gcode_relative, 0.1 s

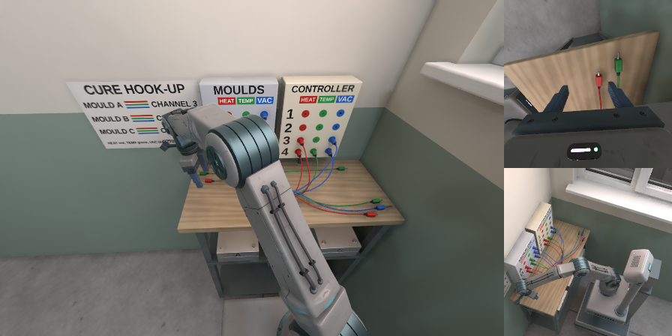R 529 304 54, -3 -17 -98, 99 -13 -1, 76. Base. Camera 8 146 539, 76 -4 -65, -6 -100 0

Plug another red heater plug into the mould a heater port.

G91 G1 X-0.5 Y-0.3 Z-6.0
